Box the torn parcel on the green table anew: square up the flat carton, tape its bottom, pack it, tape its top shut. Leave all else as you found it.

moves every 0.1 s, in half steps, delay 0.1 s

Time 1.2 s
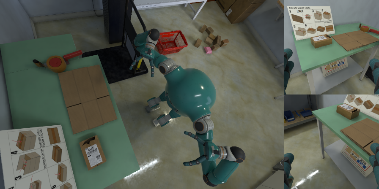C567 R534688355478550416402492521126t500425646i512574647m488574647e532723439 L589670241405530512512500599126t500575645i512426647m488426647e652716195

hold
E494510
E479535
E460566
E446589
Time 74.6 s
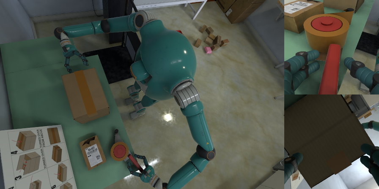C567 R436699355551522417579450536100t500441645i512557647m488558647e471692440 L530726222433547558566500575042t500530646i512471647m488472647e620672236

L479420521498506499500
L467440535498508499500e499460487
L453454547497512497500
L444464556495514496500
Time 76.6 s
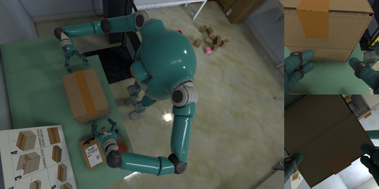C567 R436699355551522417579450536100t500441645i512557647m488558647e471692440 L481701273469561572592500540059t500539646i512463647m488462647e574669224

R515510472 L489510530e484504502
R517512468 L487510534
R515508472 L486506531
R513504475 L489504526
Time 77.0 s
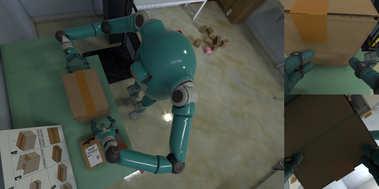C567 R438701351552522417579450536100t500441645i512557647m488558647e472694438 L480702278469561572592500540059t500539646i512463647m488462647e572670224

R510502478 L490502522
R506500487500502500500
hold
Rm500497501 L500500511i500500501
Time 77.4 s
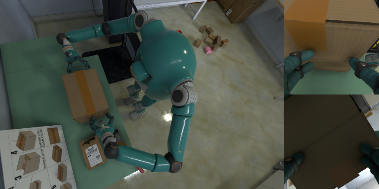C567 R440701347551522417579450535101t500441645i512557647m488560646e472695437 L478703281468562572591500541060t500539646i512462646m488462647e570671225

Rm500496501
R504498491 L500498511
R505494489m500495501 L498492514
R507484485 L495484515
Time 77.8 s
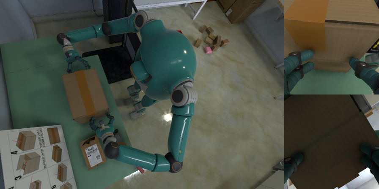C567 R440701347551521417579450535101t500441645i512557647m488560646e472695437 L478703282467562572591500542060t500539646i512461646m488462647e570671224

R507472485499502493500 L497470516i500501502
R507462485499506482500t500500501m500495502e499496506 L499458517i500502502
R508462488498512471500m500494502 L496458518i500503502
R509468489499516462500t500501501 L496462518502508501500
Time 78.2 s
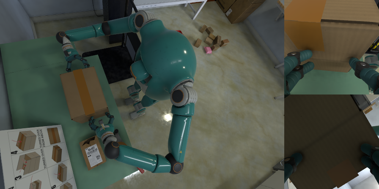C567 R440695347550517415575443533101t500440645i512557647m488560646e473694439 L478696281467562571590500543061t500539646i512459646m488462647e569668223

R509470489501518454500 L498462519i500505502
R509468489502522451500 L498462519i500507502
R509480489504522447500m500493502 L496474518i500507501
R509494489506522448500e533514528 Li500508501
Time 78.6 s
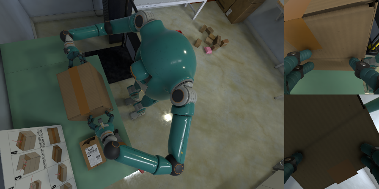C567 R440688348539501408556421523101t500440646i512558647m488559646e479698444 L477689282467562571590499543061t500539646i512458647m488462647e568665223

R509500491508522449500t500501500e532510532
R509502491509522449500e533506534 L498498519i500509500
R509502491511524450500i500499501m500501500e532502536 L498500519i500509500
R509502491513524451500m500504499e529494539 L498502519i500509500
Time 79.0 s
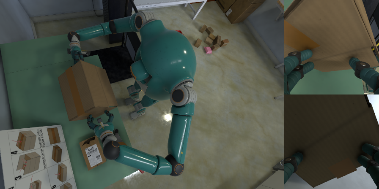C567 R440688348524495403525404511098t500442646i512560646m488553648e486699451 L477689282467562571590499543060t500539646i512460647m488462647e568665223

R510508492515522452500i500497502e521484542 L498508519
R509510491517522453500t500498500i500496502m500503499e511472544 L496510518
R509512491520518454500m500502499e498458543 L496510518
R509510489521516457500t500497500i500495502e485446539 L496510518i500501502
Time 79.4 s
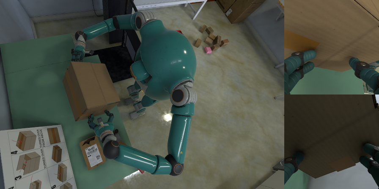C567 R439689349506500400491400499100t500442646i512560646m488557647e488693461 L477691283467562571591499542057t500539646i512467645m488462647e568666223

R509510489522514455500e475432537 L497510516i500498502
R509510489524514456500i500494501 L497512516i500496503
R509508489526512457500i500495501 L496512518i500494503
R509512489526510457500 L496516518i500493503
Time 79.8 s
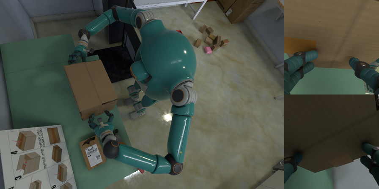C567 R439692349497515401459410487101t500440645i512559646m488558646e483678468 L477693283468562571591500542056t500539646i512469646m488462647e568667224

R509512489526508457500 L496516518i500492503
R508514488526506457500 L495516520i500492502
R508514488524502456500 L495518520i500493502
R508516488523500453500t500501500 L495518520
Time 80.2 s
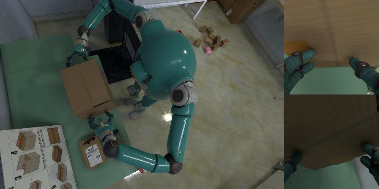C567 R439695349498531405434428478102t500440645i512558646m488558646e477665469 L477697283467562571591499542059t500539646i512463647m488462647e568669224

R506516487523500453500e458456470 L495516520
R506516487524498456500i500495502 L496516518i500500501
R506516487524498456500 L496518518i500502501
R506520487523498453500 L494518517i500503501
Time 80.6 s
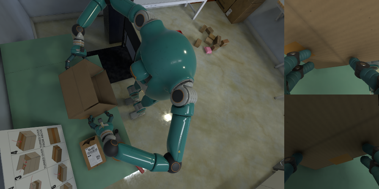C567 R439698350508545411414458470101t500441645i512560646m488558646e470656465 L477701284467562571591499542062t500539646i512457647m488462647e568671225

R506520487523496453500i500493502 L494518517i500504501
R507518485522496455500 L496518518i500505501
R507518485522496455500 L496518518
R507520485520496454500 L496520518i500504501
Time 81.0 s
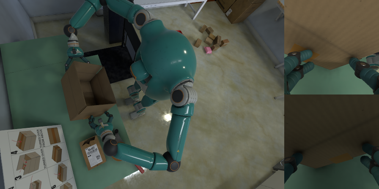C567 R438703350527554420406498467101t500441645i512559647m488558646e463656456 L476705284467562571591500542060t500539646i512460647m488462647e568673226

R507528485519496454500t500500501i500493501 L496528518
R507534484519496454500e472522441 L497536516
R506538483519498454500i500493501e471526437 L497540516
R506536483517498457500e477528439 L497536516
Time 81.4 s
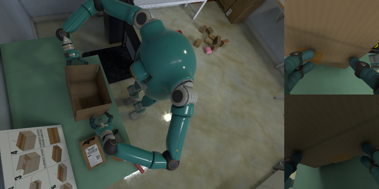C567 R438710350545553428411534469102t500439646i512558647m488558646e457660446 L476712284467562571591500542059t500539646i512464646m488462647e569677227

R509524484510498472500 L497524516i500500502
Rt500503500i500495501 Li500499502
hold
Li500498502
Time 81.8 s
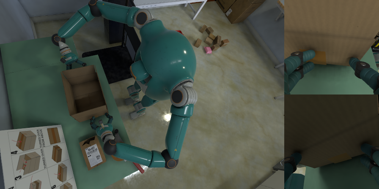C567 R438714350554550432418550472102t500439645i512558647m488558646e456662441 L476716284467562572591500542059t500539646i512464646m488462647e568678228

R509502484t500503501 L497502516i500497502
R509512484t500503501 L497512516
R509522484t500504501 L497522516t500500499
R509528484 L497528516i500497501
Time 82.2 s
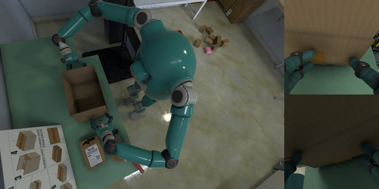C567 R438716350554550432418550472101t500440645i512558646m488558646e456664441 L476718284467562571591500542059t500539646i512463647m488462647e569680228

R509526484 L497526516
R510522487t500504501 L497518516
Ri500497502 Li500496502
Lt500500501i500495502
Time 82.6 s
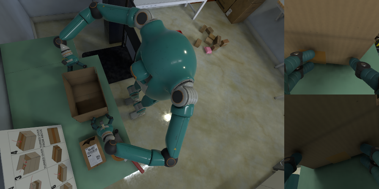C567 R438719350553550431418549472100t500440645i512556646m488558646e456665440 L476721284467561572591500542059t500539645i512464646m488462647e569681229

Ri500498502
R509506489t500501501i500502502m500503500 Lt500504500i500490502m500496500
R507506499t500491501i500513501m500512500 L499504506t500512500i500480502m500488500
R503504508t500487501i500518501m500514501 L502502496t500520500i500469500m500480500
R497492516t500487500i500517499m500512500 L502494486t500526500i500463497m500477500
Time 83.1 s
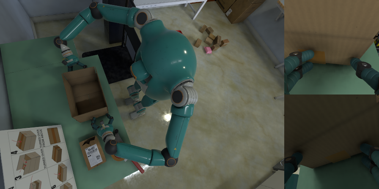C567 R438720350553550431418549472112t500436647i512564648m488566647e457666440 L477722284468561572591500541075t500546646i512453648m488455647e569682229

R489474524t500492499 L506478476t500524500i500471495m500475499
R489452526499498502500i500501499 L512456473t500515500i500488499m500483500e510466483
R490436522499494508500 L512438468i500500501m500490499
R485436513495488520500 L514432454498500499500t500504499m500497500
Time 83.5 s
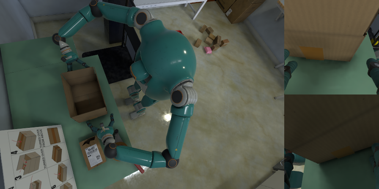C567 R436715355554549432418549471126t500425646i512576647m488574647e457663443 L478717280469561573592500540126t500572646i512421644m488429647e570678227

R482442507494484532500e496454509 L513438438496500498500t500502500i500504502
R479450504493480541500 L502452422491500496500i500502501
R478452501491478544500 L490464410487498494500
R478456501490478546500 L483476407484496491500
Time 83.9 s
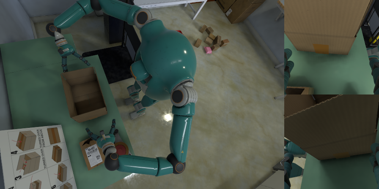C567 R432701357548560436413525458126t500425646i512574647m488574647e456652446 L479703265470565569592500540126t500575646i512426646m488426647e571667223

R476454500490478546500 L479480405483496490500
R476452500490478546500 L477480404480496491500t500500499
R480452495490478546500 L476484406480496491500
R486446483490478546500 L478496418482496492500
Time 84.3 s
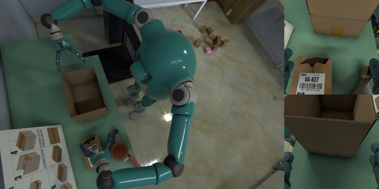C567 R427691357536570438418492443126t500425646i512574647m488574647e456646448 L475699244472576559590500543126t500575646i512426647m488426647e563660222

R493442466491478544500e496466494 L480518441485496493500
R496434450492478547500 L484554471491498496500
R500436445492480542500 L488576497
R504462462495488526500 L495558506
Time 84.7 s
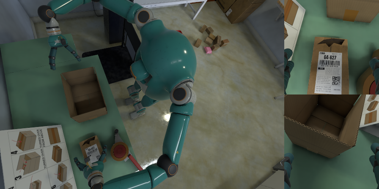C567 R425680350523576439434466433126t500425646i512574647m488574647e456641446 L471703233474581552590500544126t500575645i512426647m488426647e558660224

R502486486 L498520504
R500498500 L499500502
hold
hold
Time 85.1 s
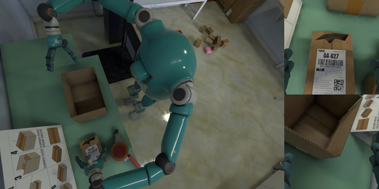C567 R425675346517577438442457431126t500425646i512574647m488574647e455639444 L470711234474582552590500544126t500575645i512426647m488426647e557664225

hold
R500502500
hold
R498502499
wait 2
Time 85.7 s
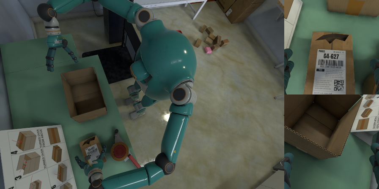C567 R425675346518577438442457431126t500425646i512574647m488574647e455639444 L470711234474582552590500544126t500575645i512426647m488426647e557664225

hold
L499532502
L497564503
L498574504
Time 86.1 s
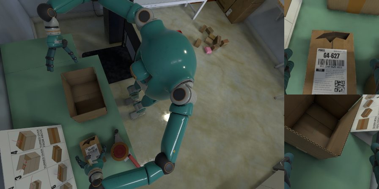C567 R425675346517577438442457431126t500425646i512574647m488574647e455639444 L470717235474581552590500544126t500575645i512426647m488426647e556667226

L499560502498500499500e493520506
L499534502
hold
hold
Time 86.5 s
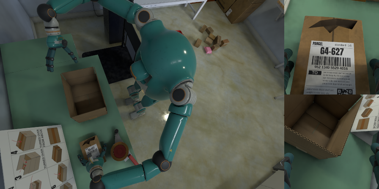C567 R425675345517577438442457431126t500425646i512574647m488574647e454639444 L470725235475582552590500544126t500575645i512426647m488426647e556670227

hold
L500502500t500495500i500504500m500504500
Lt500487500i500512500m500512500
Lt500487500i500512500
Lt500490500i500511499m500511499
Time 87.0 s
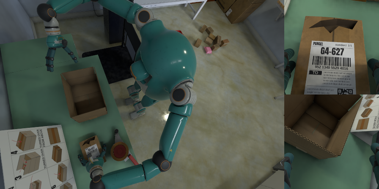C567 R425675345517577438442457431126t500425646i512574647m488574647e454639444 L470725235475582552590500544115t500566646i512434647m488434647e556670227

Lt500493500i500511500m500511500
Lt500495500i500510500m500510500
Lt500501502i500503501m500503501
Lt500488503i500511501m500511501
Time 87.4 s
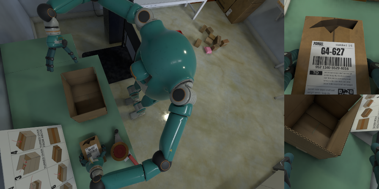C567 R425675345518577438442457431126t500425646i512574647m488574647e454639444 L470725235475582552590500544101t500561645i512443646m488443646e555670227

Lt500473502i500520501m500520501
Lt500469501i500523501m500523501
Lt500468499i500528499m500527499
R500500500 Lt500468498
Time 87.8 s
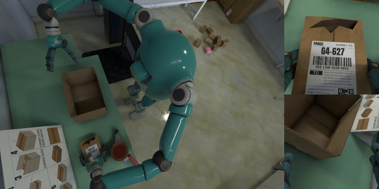C567 R425675345518577438442457431126t500425646i512574647m488574647e454639444 L470725235475582552590500544099t500560646i512443647m488443647e556670227

hold
Lt500468499
hold
L500494500
L500470500
L500438500500502500500
L500416500
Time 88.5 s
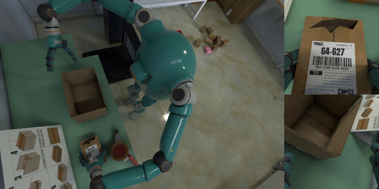C567 R425675345518577438442457431126t500425646i512574647m488574647e454639444 L470721235475582552590500544099t500559646i512444647m488443647e556669226

L502408501500502500500
L500400500502502501500
L500394500502504501500
L499394502
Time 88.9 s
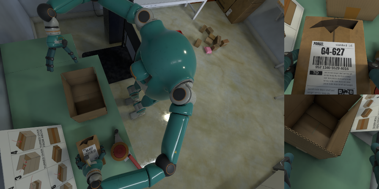C567 R425675345518577438442457431126t500425646i512574647m488574647e454639444 L470699235475582552591500542099t500559646i512444647m488443647e556658223

L498396504500504500500e487450494
L498408514e486454496
L495422526501502498500
L489438543
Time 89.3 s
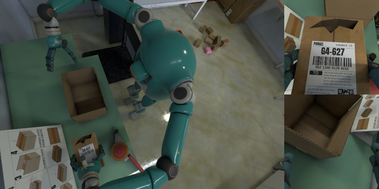C567 R425675345517577438442457431126t500425646i512574647m488574647e454639444 L469679237477582552591500541099t500559646i512444647m488443647e554649223

L486452561500504500500
L483472578
L480484589
L478494598502502501500
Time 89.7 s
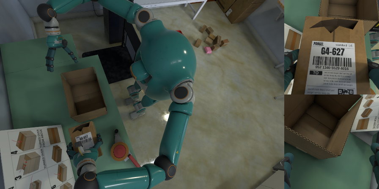C567 R425675345518577438442457431126t500425646i512574647m488574647e454639444 L466672253478582552592500539099t500559646i512444647m488443647e550648224

L476496603
L476498603
L476498603500502500500e457502518
L476498603e453500523
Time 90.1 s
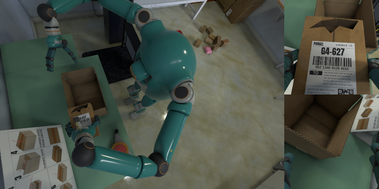C567 R425675345518577438442457431126t500425646i512574647m488574647e454639444 L461672275478582553593500538099t500559646i512444647m488443647e542650227

L478496604500502500500e449502525
L478498604502502501500e447502531
L477500601503502499500
L476496603
